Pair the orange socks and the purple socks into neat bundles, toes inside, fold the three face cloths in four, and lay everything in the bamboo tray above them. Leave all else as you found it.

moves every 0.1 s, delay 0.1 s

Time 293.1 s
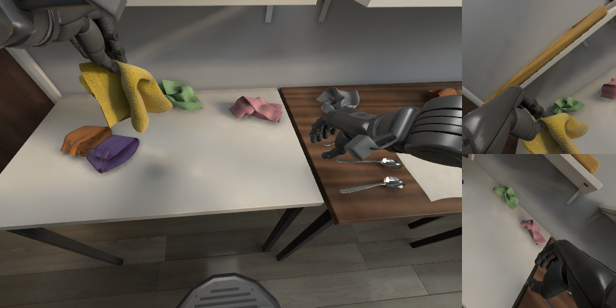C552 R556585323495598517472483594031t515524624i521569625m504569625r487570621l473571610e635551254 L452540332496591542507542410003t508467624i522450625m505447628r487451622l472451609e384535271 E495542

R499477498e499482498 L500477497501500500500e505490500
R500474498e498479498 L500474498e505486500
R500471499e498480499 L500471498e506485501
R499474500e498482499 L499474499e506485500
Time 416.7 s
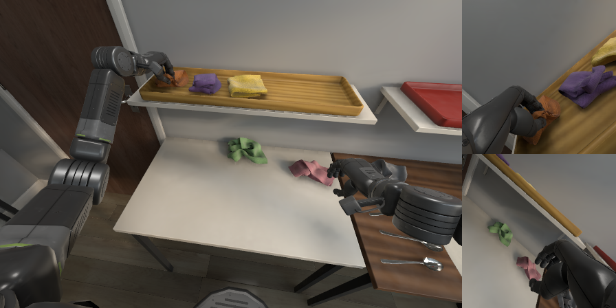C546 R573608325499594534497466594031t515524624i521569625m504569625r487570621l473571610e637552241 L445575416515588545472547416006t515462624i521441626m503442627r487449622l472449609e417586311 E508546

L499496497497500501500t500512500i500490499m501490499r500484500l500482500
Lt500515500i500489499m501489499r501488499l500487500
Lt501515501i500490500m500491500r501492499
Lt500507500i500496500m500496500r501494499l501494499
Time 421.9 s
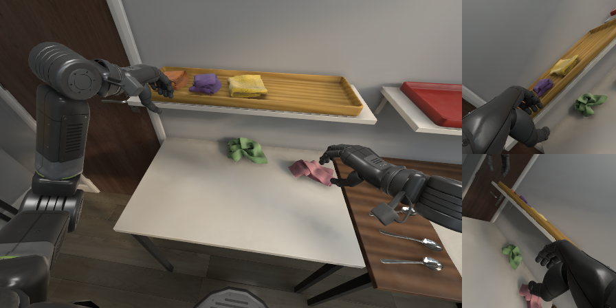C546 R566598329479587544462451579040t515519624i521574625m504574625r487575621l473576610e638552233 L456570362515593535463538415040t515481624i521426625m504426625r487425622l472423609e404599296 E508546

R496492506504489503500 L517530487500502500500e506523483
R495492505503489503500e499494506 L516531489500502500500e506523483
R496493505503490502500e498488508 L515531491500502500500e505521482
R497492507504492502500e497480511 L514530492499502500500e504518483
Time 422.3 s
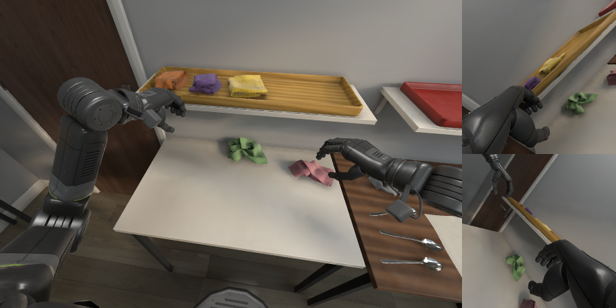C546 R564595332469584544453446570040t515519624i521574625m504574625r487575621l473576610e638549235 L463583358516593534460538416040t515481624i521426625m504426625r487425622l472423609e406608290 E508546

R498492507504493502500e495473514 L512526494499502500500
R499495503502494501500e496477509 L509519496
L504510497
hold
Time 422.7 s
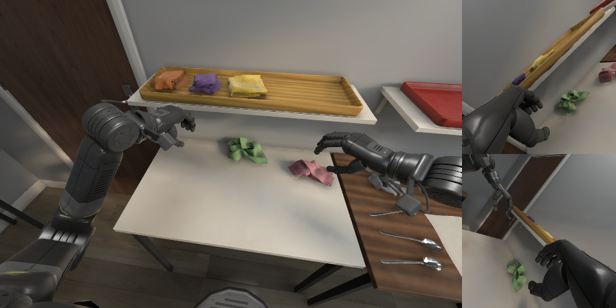C546 R564592334464582545448442563040t515519624i521574625m504574625r487575621l473576610e637541238 L468592355517593533459537417040t515481624i521426625m504426625r487425622l472423609e407612285 E508546

R499500499
L499499500
hold
hold
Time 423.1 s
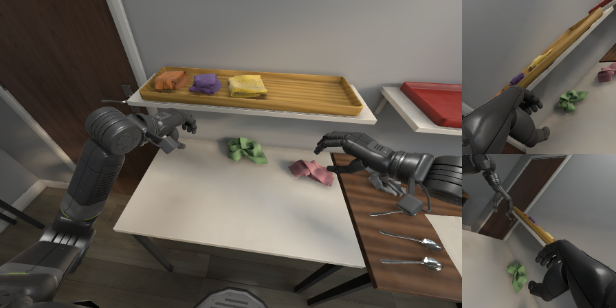C546 R564593334464582545448442563040t515519624i521574625m504574625r487575621l473576610e636541239 L468593355517593533459537417040t515481624i521426625m504426625r487425622l472423609e407612285 E508546

hold
R499499499
R498498498 L499499500
hold
R499498498
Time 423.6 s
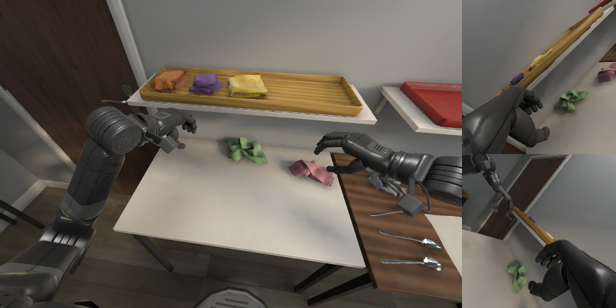C546 R563592333464582545448443563040t515519624i521574625m504574625r487575621l473576610e637541238 L468593355517593533459537417040t515481624i521426625m504426625r487425622l472423609e407612285 E508546

L499500500
R499499499
hold
R499501500 L499501500
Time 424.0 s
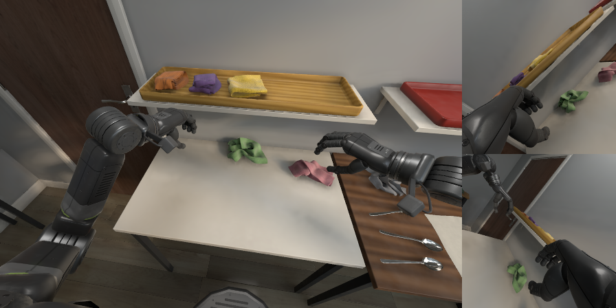C546 R563592333464582545448442563040t515519624i521574625m504574625r487575621l473576610e637541238 L468593356517593533459537417040t515481624i521426625m504426625r487425622l472423609e407612285 E508546

R499506500e500506501 L499505499e496504500
R500512500e500513500 L499512499e494510500
R499519499e500521500 L500520499e493516500
R499525499e501527500 L500525500e494520498
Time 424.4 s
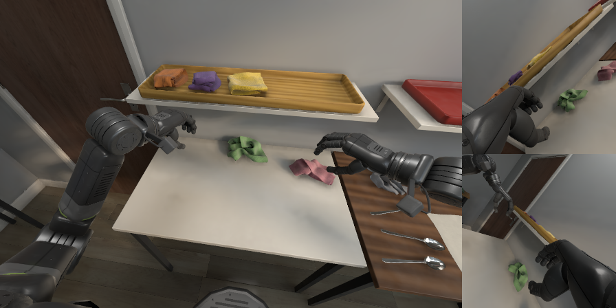C546 R564593333464582545448443563040t515519624i521574625m504574625r487575621l473576610e637541238 L468593355517593533459537417040t515481624i521426625m504426625r487425622l472423609e405612284 E508546

R499528499e501529501 L499528500e494521497
R499525500499500500500e501527501 L499525500e495521499
R499522501e501525501 L500523500e496521501
R499522501e501524500 L500522500e497521502
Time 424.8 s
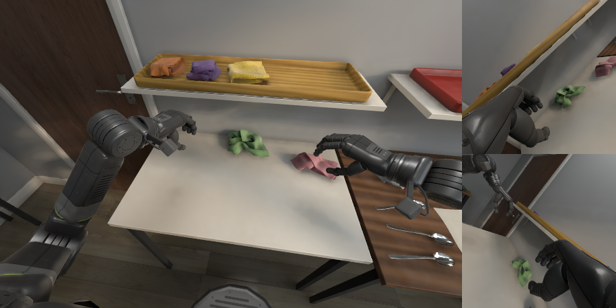C547 R563594332464582544448443563040t515519624i521574625m504574625r487575621l473576610e637543237 L468594354517593533459537417040t515481624i521426625m504426625r487425622l472423609e403611283 E508546

R500523500e501525500 L499523500e496521502
R500523500e501526500 L499523500e496522502
R499523500e501527500 L499523500e497522503
R499522500e501526500 L500522500e497522504
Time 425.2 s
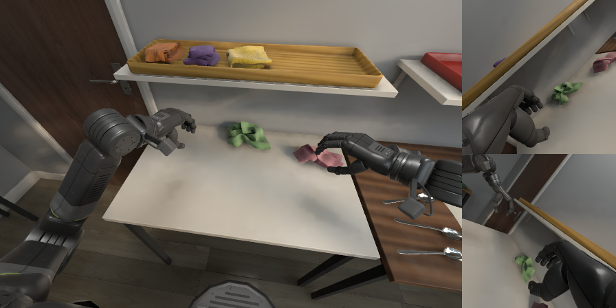C548 R563594330464582544448443563040t515519624i521574625m504574625r487575621l473576610e637543235 L467594352517593533459537417040t515481624i521426625m504426625r487425622l472423609e401610281 E508546

R499523501e502527501 L500522500e497522504
R499525502500500501500e501527502 L500523500e496522504
R499530503499500501500e501529505 L499524500e496523503
R500533503498500501500e501528506 L499523500e495522504
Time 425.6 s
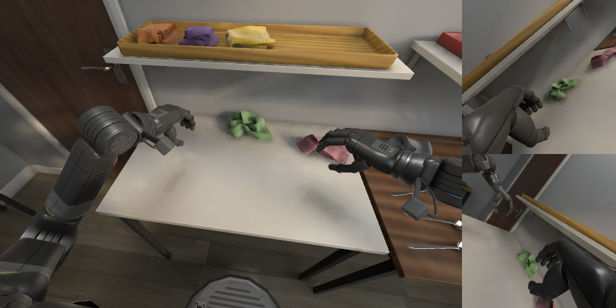C549 R562594327463582544448443564040t515519624i521574625m504574625r487575621l473576610e637544232 L467593348516593533459537417040t515481624i521426625m504426625r487425622l472423609e399608279 E508546

R500530503497500500500e501524507 L499519500e495520506
R500523502e500519505 L500514499e495517510
R499513501 Le496509508
hold
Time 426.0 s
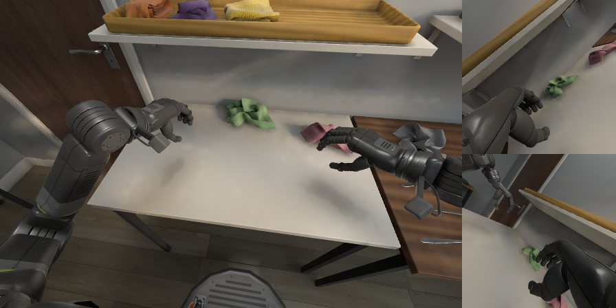C551 R562594323463583541448445565040t515519624i521574625m504574625r487575621l473576610e637542230 L466590344517593533459537417040t515481624i521426625m504426625r487425622l472423609e397605277 E508546

hold
hold
hold
hold
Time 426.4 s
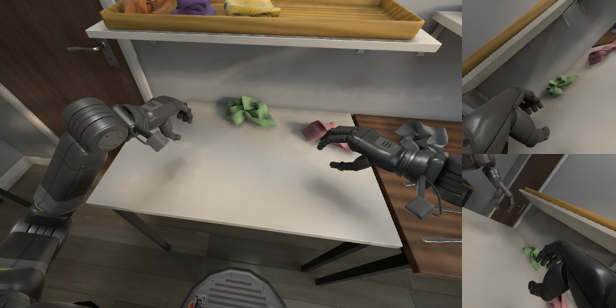C551 R562594323463583541448445565040t515519624i521574625m504574625r487575621l473576610e637542230 L466590344517593533459537417040t515481624i521426625m504426625r487425622l472423609e397605277 E508546

hold
R500500500499500501500
R499499499498501502500
R498498499497501504500
R496497499495502506500
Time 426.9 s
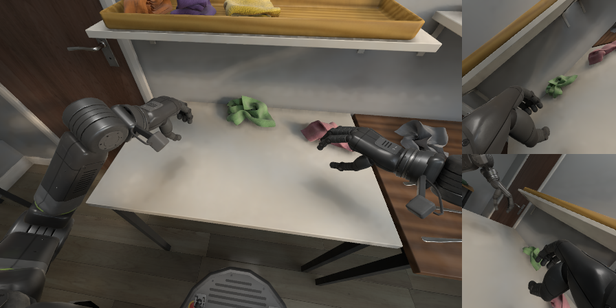C551 R561594323461583540450445567040t515519624i521574625m504574625r487575621l473576610e637542230 L466590344517593533459537417040t515481624i521426625m504426625r487425622l472423609e397605277 E508546

R495496499493503509500
R494495499492504512500
R494494499490505514500
R493493499488506516500
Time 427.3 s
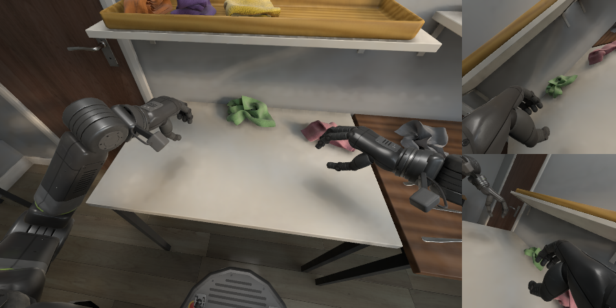C551 R559593322451580533462446575040t515519624i521574625m504574625r487575621l473576610e637543230 L466590344517593533459537417040t515481624i521426625m504426625r487425622l472423609e397605277 E508546

R492491499486507518500
R492490499485507521500
R492488500483508523500
R493487501482509525500
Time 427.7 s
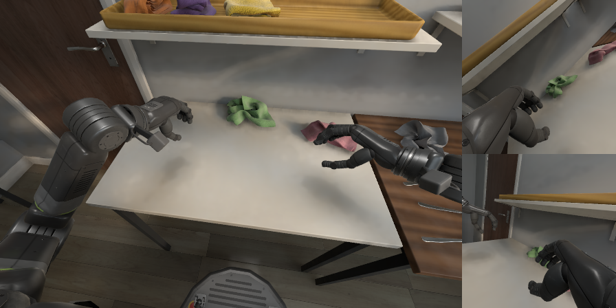C551 R555589322432570523484455588040t515519624i521574625m504574625r487575621l473576610e637544231 L466590344517593533459537417040t515481624i521426625m504426625r487425622l472423609e397605277 E508546

R492485502480509527500
R493484502479509529500
R494482504477510531500e500502502
R497482505476510533500
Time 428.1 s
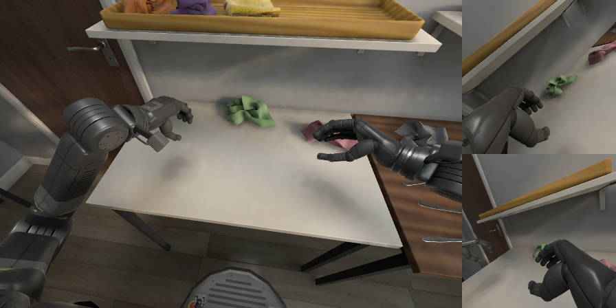C551 R552582323412545517509481598040t515519624i521574625m504574625r487575621l473576610e637546231 L466590344517593533459537417040t515481624i521426625m504426625r487425622l472423609e397605277 E508546

R498481506475511534500
R500483508474511535500
R502483509473511537500
R505483511472511539500e500501502 Le500500501
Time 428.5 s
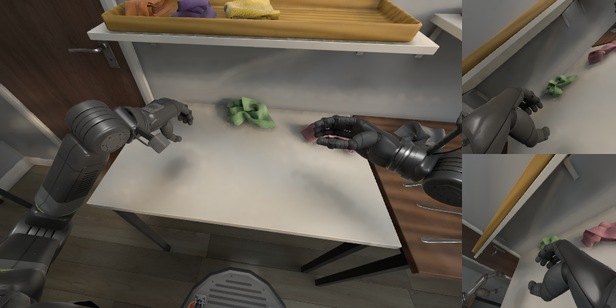C551 R551574326402506521522523595040t515519624i521574625m504574625r487575621l473576610e637549232 L466591344517593533459537417040t515481624i521426625m504426625r487425622l472423609e397605277 E508546

R508484512471511540500e501501501
R510486512470511540500e500502501
R511489512470511541500e500504500
R513491513469511542500e500504500
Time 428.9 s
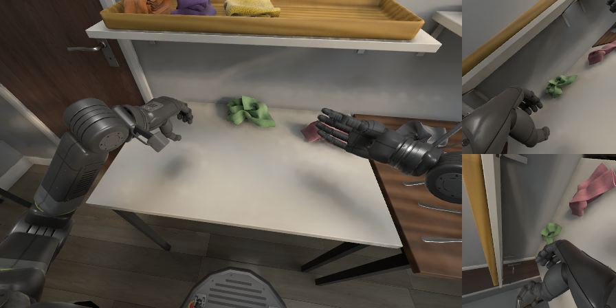C551 R556566331415467541509568573040t515519624i521574625m504574625r487575621l473576610e637549232 L466590344517593533459537417040t515481624i521426625m504426625r487425622l472423609e397605277 E508546

R514495513469511543500e500504501
R515500512469511543500e500506500
R515503511469511544500e500506500
R515506510469511543500e500505500
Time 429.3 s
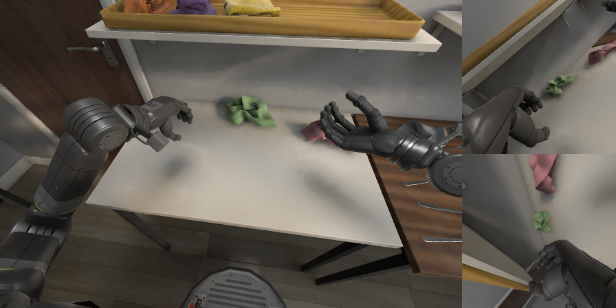C551 R563565338450449570470586540040t515519624i521574625m504574625r487575621l473576610e637551232 L466590344517593533459537417040t515481624i521426625m504426625r487425622l472423609e397605277 E508546

R514509508469511543500e501505498
R513512506469511543500e500505499
R510514504469511543500e501505498
R508515502470511542500
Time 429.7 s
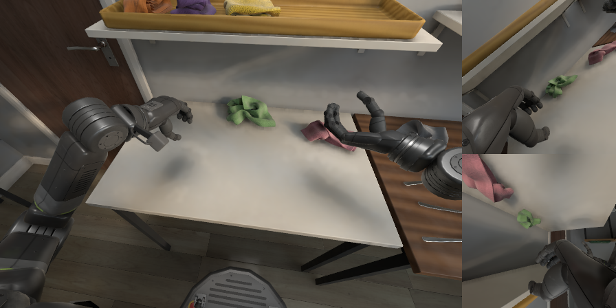C551 R570570341488467594427567515040t515519624i521574625m504574625r487575621l473576610e637553232 L466590344517593533459537417040t515481624i521426625m504426625r487425622l472423609e397605277 E508546

R505516499470510542500
R503516497471510541500
R501516495472510540500e500505498
R498515494473510538500e501506497
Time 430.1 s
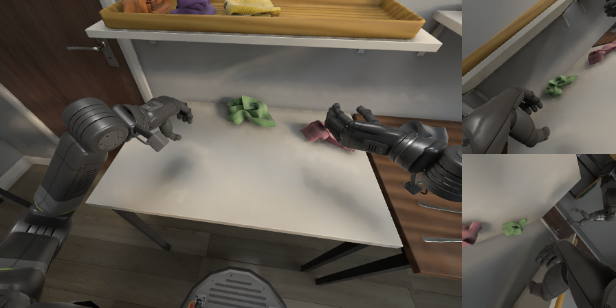C551 R572578341510506599403522509040t515519624i521574625m504574625r487575621l473576610e637554231 L466590344517593533459537417040t515481624i521426625m504426625r487425622l472423609e397605277 E508546

R496515493473509537500e500505499
R494512492474508535500e499504500
R493511491475508533500
R492509490476508532500
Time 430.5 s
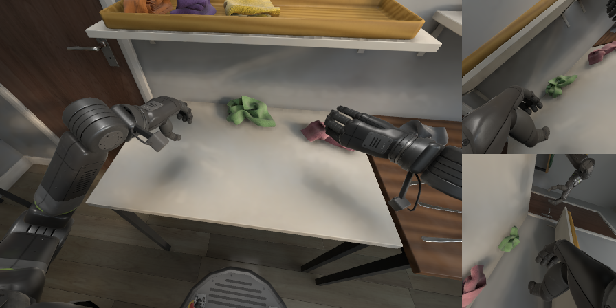C551 R570586338509545589404479520040t515519624i521574625m504574625r487575621l473576610e637556231 L466590344517593533459537417040t515481624i521426625m504426625r487425622l472423609e397605277 E508546

R491507490477508530500
R491505490479507528500e500504498
R491504491481507526500e500505498
R491503491481506524500e500506498
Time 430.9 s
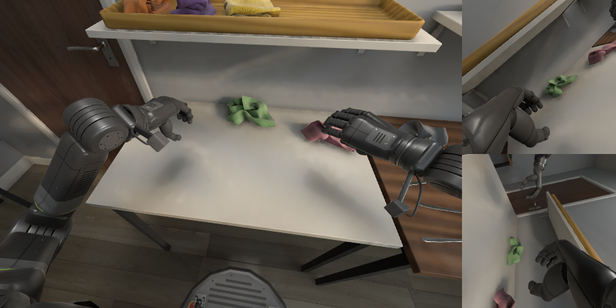C551 R567589333494570571421453539040t515519624i521574625m504574625r487575621l473576610e637557230 L466590344517593533459537417040t515481624i521426625m504426625r487425622l472423609e397605277 E508546

R491500492483505522500e500502499
R491500492485505519500
R492500493487505517500
R493499494488504515500
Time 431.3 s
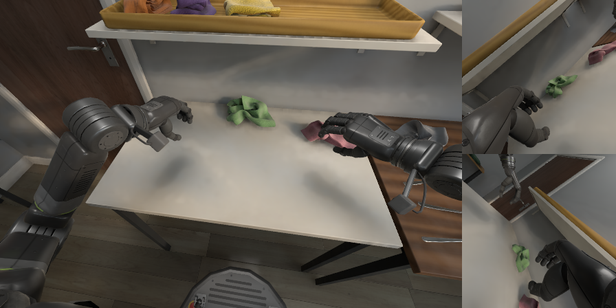C551 R563590330478580556439444556040t515519624i521574625m504574625r487575621l473576610e637558230 L466590344517593533459537417040t515481624i521426625m504426625r487425622l472423609e397605277 E508546

R495498495490503513500
R496498496492502510500
R497498497494502507500
R497498498496501505500
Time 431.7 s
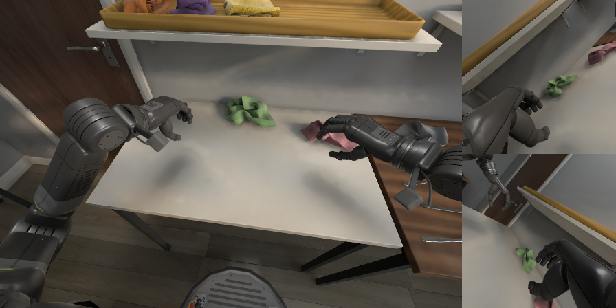C551 R561590328468582548449443564040t515519624i521574625m504574625r487575621l473576610e637557229 L466590344517593533459537417040t515481624i521426625m504426625r487425622l472423609e397605277 E508546

hold
R499499499499500501500
hold
hold
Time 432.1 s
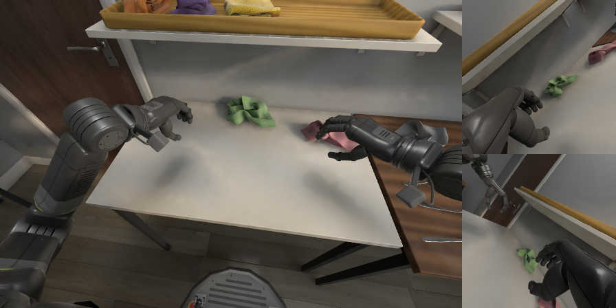C551 R560590327466582546451443566040t515519624i521574625m504574625r487575621l473576610e637557229 L466590344517593533459537417040t515481624i521426625m504426625r487425622l472423609e397605277 E508546

R502504504499500499500 L505504504500498500500
R505509509499501499500 L510510508500496500500
R507513513498501498500 L516514512500494500500
R508515514497501498500 L518515514500493500500
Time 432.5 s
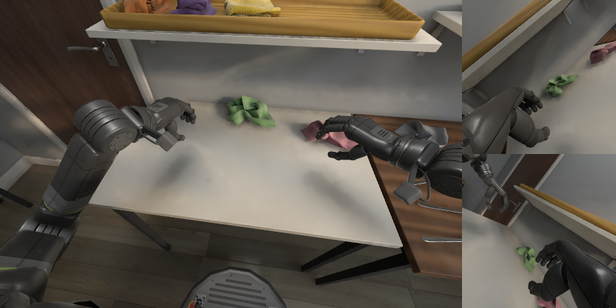C551 R562593330467583545451444567040t515519624i521574625m504574625r487575621l473576610e637558232 L470593347515593534462537415040t515481624i521426625m504426625r487425622l472423609e401607279 E508546

R508515516497501498500 L519516516500492500500
R507515517497502498500 L520517518500492500500
R507515518497502497500 L521518520499491500500
R506515518497502497500 L522517521499490500500
